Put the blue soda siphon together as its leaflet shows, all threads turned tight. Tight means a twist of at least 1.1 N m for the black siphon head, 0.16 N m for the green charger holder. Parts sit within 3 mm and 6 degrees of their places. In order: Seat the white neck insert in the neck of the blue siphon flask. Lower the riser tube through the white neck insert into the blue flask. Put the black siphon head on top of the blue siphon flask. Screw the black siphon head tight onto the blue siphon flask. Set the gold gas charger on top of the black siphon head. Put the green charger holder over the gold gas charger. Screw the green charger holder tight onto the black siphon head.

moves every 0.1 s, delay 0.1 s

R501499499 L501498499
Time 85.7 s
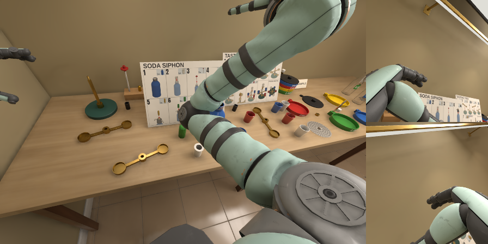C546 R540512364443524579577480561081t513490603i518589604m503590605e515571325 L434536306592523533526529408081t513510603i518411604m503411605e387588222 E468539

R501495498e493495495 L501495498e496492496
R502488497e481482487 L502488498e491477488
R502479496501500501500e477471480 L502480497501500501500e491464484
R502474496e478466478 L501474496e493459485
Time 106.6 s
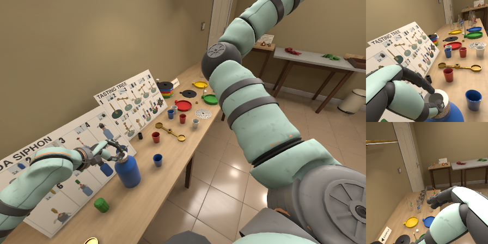C542 R561508406438555556566499575081t513490603i518589604m503590605e523530335 L444613328549585518522508403033t521473603i519443606m503410605e393598235 E468539

L502511500
L501508499
L501501499499500501500
L500494498499500500500
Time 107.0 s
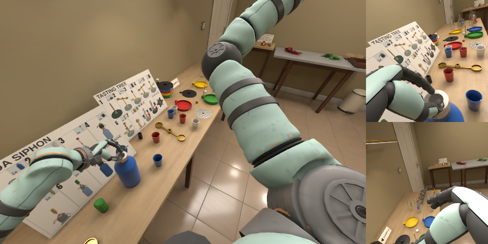C542 R561508406438556556566499575081t513490603i518589604m503590605e523530335 L444613328548586518523508403032t521472603i519444605m503410605e393598235 E468539

L500490497500500500500
R500497497 L500489497
L498491497
L495494498
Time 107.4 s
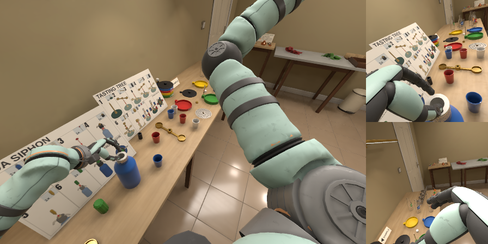C542 R561508406438556556566499575081t513490603i518589604m503590605e524529333 L444609326548586518523508403035t516476604i518445606m503410605e392596234 E468539

L491495499
L489495499499500500500
L490496499499500501500
L493498499499500501500
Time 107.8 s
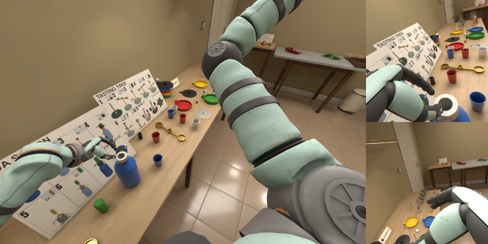C542 R561508406438555556566499575081t513490603i518589604m503590605e523529334 L441608327548586518523507403036t516476604i518445606m503410605e390594234 E468539

hold
hold
hold
L503499499
L505500500
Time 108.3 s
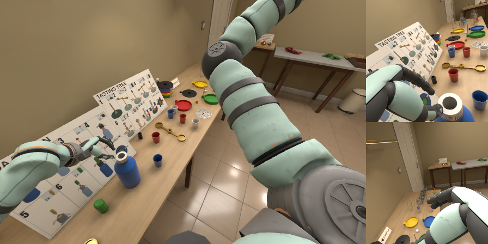C542 R561508406438556556566499575081t513490603i518589604m503590605e523529334 L439608327547586517522506403036t516476604i518445606m503410605e390593233 E468539

L509502501
L511505501
L509509500
L506512499e508512499
